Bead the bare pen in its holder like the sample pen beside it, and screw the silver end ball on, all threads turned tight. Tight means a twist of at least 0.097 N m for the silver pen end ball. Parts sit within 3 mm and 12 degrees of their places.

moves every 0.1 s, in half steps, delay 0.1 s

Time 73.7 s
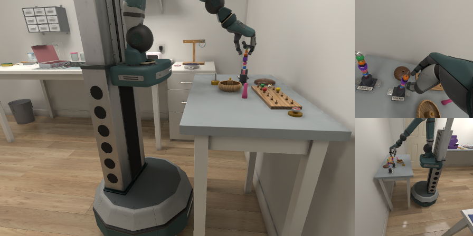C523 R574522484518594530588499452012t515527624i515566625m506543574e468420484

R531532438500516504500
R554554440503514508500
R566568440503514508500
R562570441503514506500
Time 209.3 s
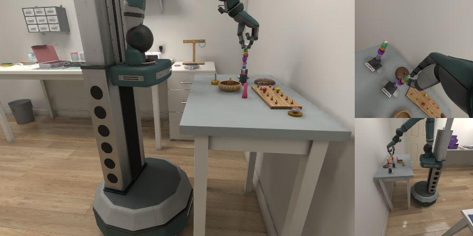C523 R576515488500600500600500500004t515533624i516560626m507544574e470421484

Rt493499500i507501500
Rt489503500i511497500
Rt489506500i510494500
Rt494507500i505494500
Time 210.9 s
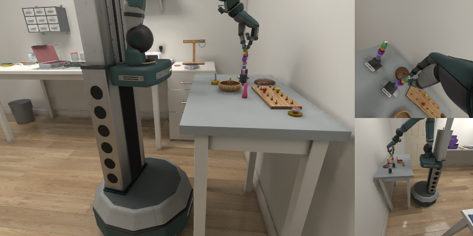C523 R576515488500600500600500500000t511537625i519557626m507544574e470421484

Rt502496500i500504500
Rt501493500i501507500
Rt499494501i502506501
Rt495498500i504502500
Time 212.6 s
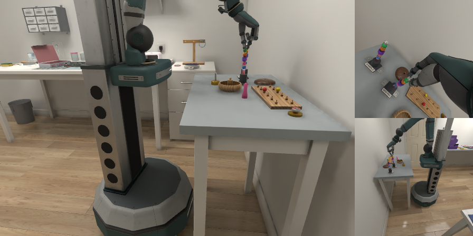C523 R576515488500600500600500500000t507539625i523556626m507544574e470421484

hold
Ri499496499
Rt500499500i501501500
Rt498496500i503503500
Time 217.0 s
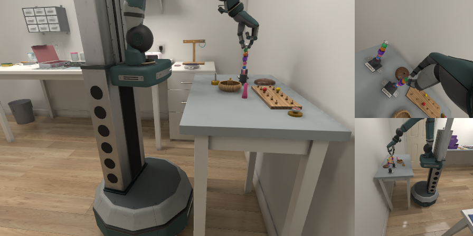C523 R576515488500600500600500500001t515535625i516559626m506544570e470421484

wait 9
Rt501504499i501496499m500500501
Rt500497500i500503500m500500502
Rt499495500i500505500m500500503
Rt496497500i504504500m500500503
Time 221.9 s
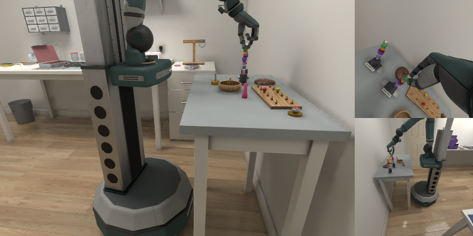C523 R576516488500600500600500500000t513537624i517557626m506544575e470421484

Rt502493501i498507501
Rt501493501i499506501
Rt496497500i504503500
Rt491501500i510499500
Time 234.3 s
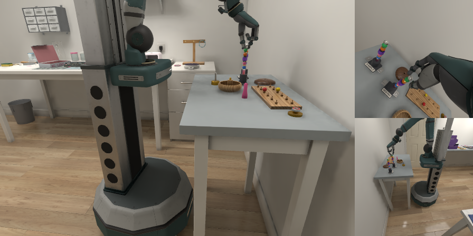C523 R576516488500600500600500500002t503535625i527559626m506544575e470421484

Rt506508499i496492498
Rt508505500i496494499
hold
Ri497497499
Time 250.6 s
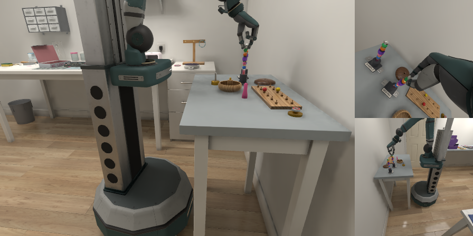C523 R576516488500600500600500500002t515534624i516559626m506544567e470421484

Rt496497500i504504500m500500503
Rt491500500i508500500m500500503
Rt489504500i510496500
Rt490506500i508494500m500500502
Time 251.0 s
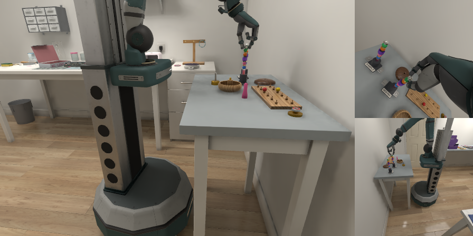C523 R576516488500600500600500500007t509531624i522562626m506544571e470421484

Rt497507500i503494500
Rt503507499i498493499
Rt507508499i496492498m500500501
Rt506505500i496495499
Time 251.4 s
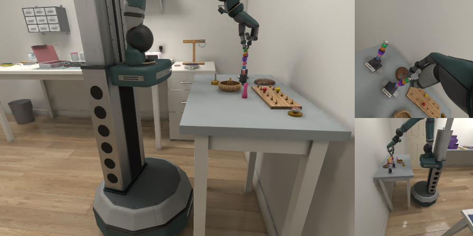C523 R576516488500600500600500500000t505538624i526555626m506544573e470421484

Rt506503500
Ri497496498
Rt507503499i497496498
Ri496496498m500501501
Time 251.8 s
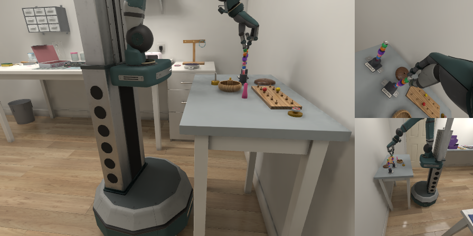C523 R576516488500600500600500500000t507538625i523555626m506544573e470421484

Rt508503498i496496498
Rt508504498i495496498
Rt508504498
Rt507505499
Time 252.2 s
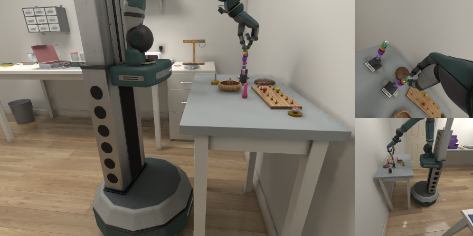C523 R576516488500600500600500500000t512536624i518557626m506544574e470421484

Rt504498500i499502500
Rt503495501i499505501
Rt503493500i499507500
Rt499496500i501504500
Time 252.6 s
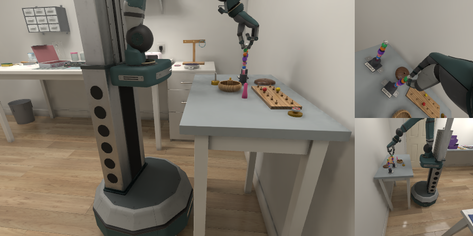C523 R576516488500600500600500500004t515533624i516560626m506544574e470421484

Rt493499500i506501500
Rt488503500i510498500
Rt489506500i511495500
Rt494506500i506494500
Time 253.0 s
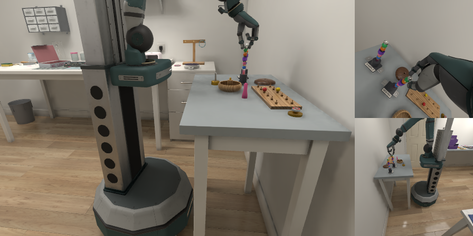C523 R576516488500600500600500500006t507532624i523561626m506545574e470421484

Rt500507500i500493500
Rt505508499i496492498
Rt506507499i495492498
Rt506504500i497496499
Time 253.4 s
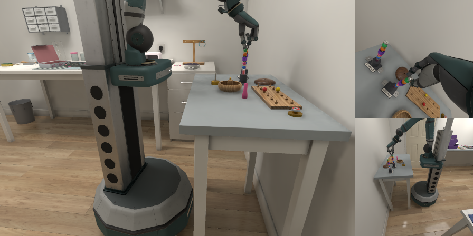C523 R576516488500600500600500500000t505539624i525554626m506545574e470421484

Rt506503500i497496499
Rt506503499i497496498
Rt507503499i496496498
Rt508503498i496496498
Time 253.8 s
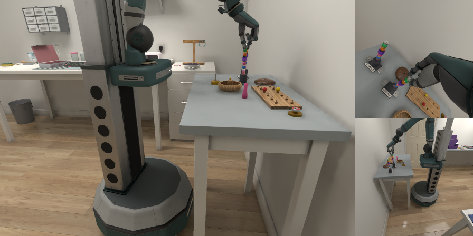C523 R576516488500600500600500500000t507538625i523556626m506545574e470421484

Rt508504498i496496498
Rt508504498i497495498
Rt507504499i498496499
Ri499496499
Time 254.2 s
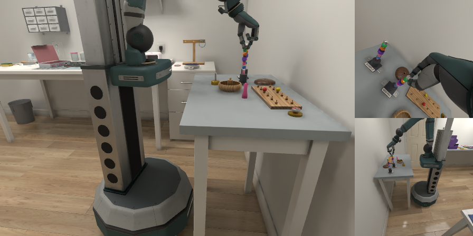C523 R576516488500600500600500500000t512537624i517556626m506545574e470421484

Rt503496500i498504500
Rt503493500i499507500
Rt502493500
Rt496497500i504503500
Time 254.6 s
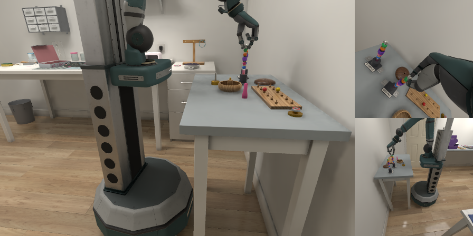C523 R576516488500600500600500500005t516532624i516561626m506545574e470421484

Rt491501500i509499500
Rt488505500i511496500
Rt491507500i508494500
Rt497507500i503494499
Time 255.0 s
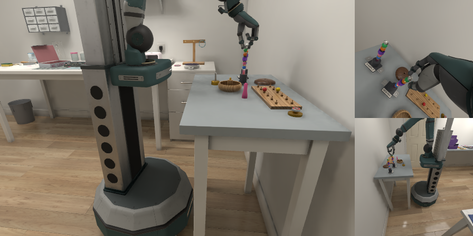C523 R576516488500600500600500500004t506533624i526560626m506545574e470421484

Rt503507500i497493499
Rt506507500i495492499
Rt506504500i496495499
Rt506503500
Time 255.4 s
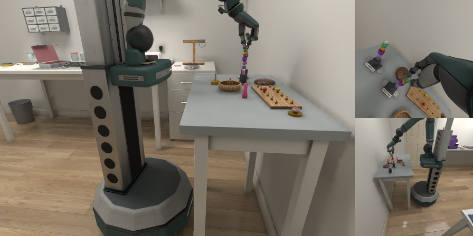C523 R576516488500600500600500500000t505539624i525554626m506545574e470421484

Rt506503499i497497498
Rt507503499
Rt508503499i496497499
Rt508504498i496496498
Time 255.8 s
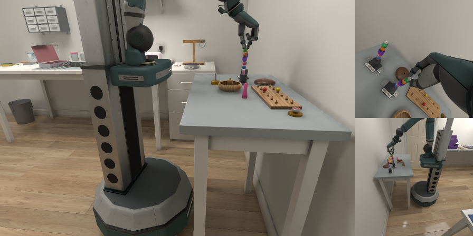C523 R576516488500600500600500500000t508537624i522556626m506545574e470421484

Rt508504498i496496498
Rt507504498i497495498
R498500500
Rt504497501i499503501
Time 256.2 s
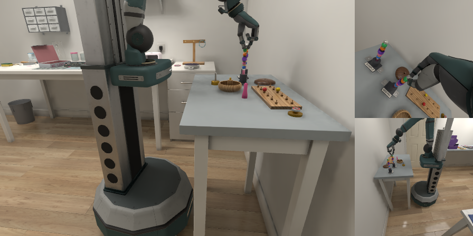C523 R576516488500600500600500500000t513537624i517556626m506545574e470421484

Rt503494501i499506501
Rt502493501i499506501
Rt498496500i502504500
Rt492499500i507500500
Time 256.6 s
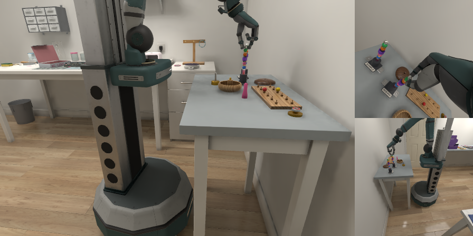C523 R576516488500600500600500500007t516531624i516562627m506545574e470421484

Rt489504500i511497500
Rt489506500i510495500
Rt495507500i505494499
Rt501507499i499493498
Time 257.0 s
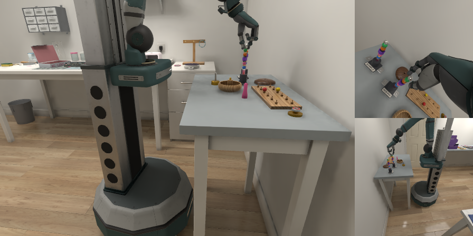C523 R576516488500600500600500500003t504534625i527559627m506545574e470421484

Rt506508499i496492498
Rt507505500i496494499
hold
Ri497496499
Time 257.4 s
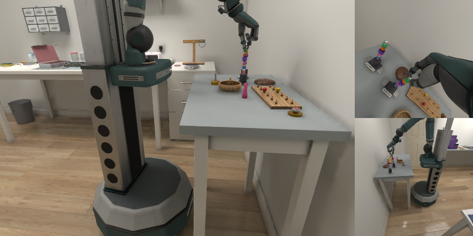C523 R576516488500600500600500500000t506538625i525555626m506545574e470421484

Rt506503499i496496498
Rt507503498
Rt508503498i495496498
Rt509504498i496496498
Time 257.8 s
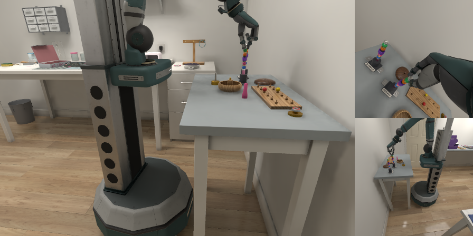C523 R576516488500600500600500500000t508536624i522556626m506545574e470421484

Ri496496498
Rt507506498
Rt504500500i498501500
Rt503497500i499503500
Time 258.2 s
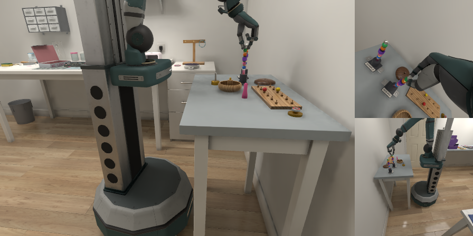C523 R576516488500600500600500500001t514535624i516558626m506545574e470421484

Rt502495500i499505500
Rt499496500i500504500
Rt494498500i505502500
Rt489502500i509498500
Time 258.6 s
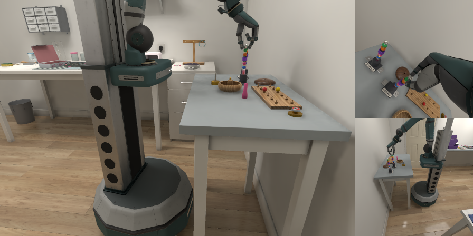C523 R576516488500600500600500500008t515530624i516562626m506545574e470421484

Rt488505500i511495500
Rt492507500i507494500
Rt499507500i502493500
Rt504508500i497492499
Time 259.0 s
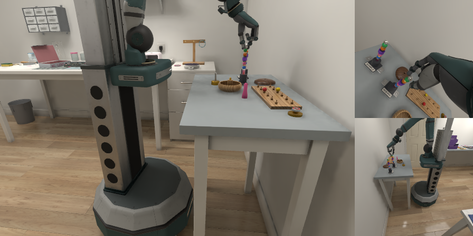C523 R576516488500600500600500500001t503535624i527558626m506545574e470421484

Rt507508499i496492498
Rt506504500i496496499
Rt506503499
Ri497497498
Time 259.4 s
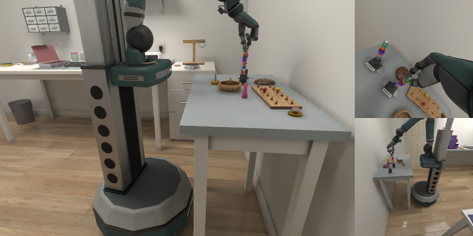C523 R576516488500600500600500500000t506539625i524555627m506545574e470421484

Rt507503499i497496498
Rt508503499i496496498
Rt508503498i495496498
Rt509504498
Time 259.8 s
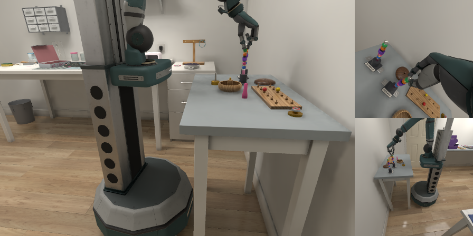C523 R576516488500600500600500500000t509536625i521557626m506545574e470421484

Ri497495498
hold
Rt503498500i499502500
Rt502494500i499506500
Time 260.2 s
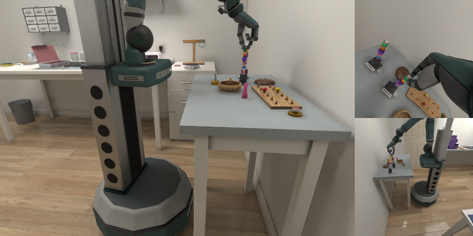C523 R576516488500600500600500500000t514536624i516557626m506545574e470421484

hold
Rt497496500i503503500
Rt491500500i508500500
Rt488504500i511496500
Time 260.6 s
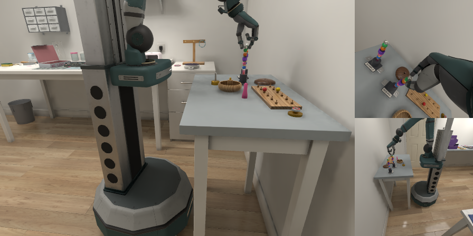C523 R576516488500600500600500500008t514530624i517562626m506545574e470421484

Rt490506500i510495500
Rt496507500i504494500
Rt502508500i498493499
Rt506508500i495492499
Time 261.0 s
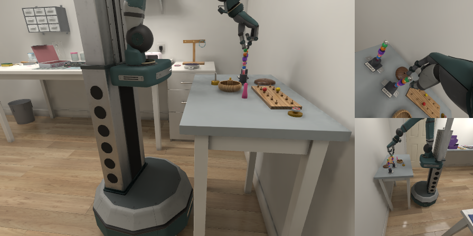C523 R576516488500600500600500500000t503536624i528557626m506545574e470421484

Rt507505500
Ri497496499
Rt506503499i497496498
Rt506503499i496496498
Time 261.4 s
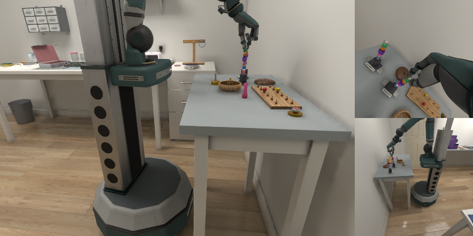C523 R576516488500600500600500500000t506538625i524555627m506545574e470421484

Rt507503499i496496498
R500500500t508503499i496496498
Rt508504498i496496498
Rt508505498i496495498
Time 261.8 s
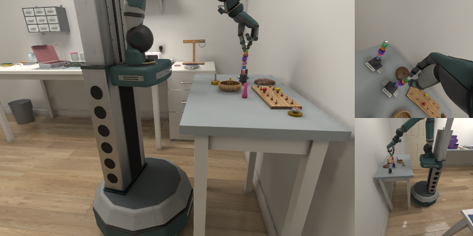C523 R576516488500600500600500500000t510536625i519557626m506545574e470421484

Rt507505498
Rt504499500i499501500
Rt503495500i500505500
Rt502494500i499506500
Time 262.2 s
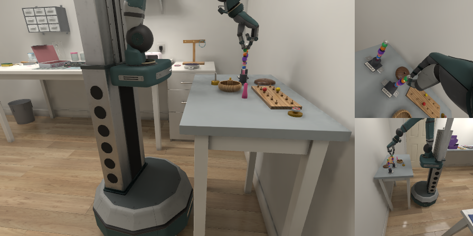C523 R576516488500600500600500500001t514535624i516558626m506545574e470421484

Rt499496500i501504500
Rt493499500i506501500
Rt489503500i510497500
Rt489506500i511495500
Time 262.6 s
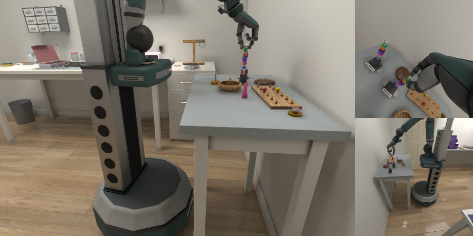C523 R576516488500600500600500500008t512530624i519562626m506545574e470421484

Rt493506500i506494500
Rt500507500i501494499
Rt505508500i496492499
Rt506507499i495493498
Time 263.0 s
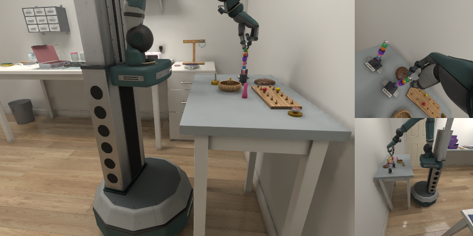C523 R576516488500600500600500500000t504538624i527555626m506545574e470421484

Rt506504500i496496499
hold
Rt507503499i497497498
Rt508503499
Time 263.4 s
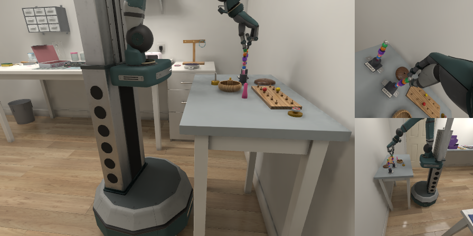C523 R576516488500600500600500500000t506538625i523555626m506545574e470421484

Rt508503498i496496498
Rt509504498i496496498
Ri496495498
Rt507505499i497495499
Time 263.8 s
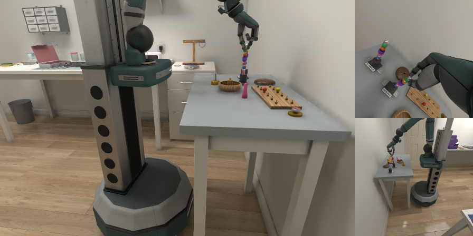C523 R576516488500600500600500500001t511535624i519558626m506545574e470421484

Rt506505499
Rt503497500i499503500
Rt502494500i499506500
Rt501494500i500506500
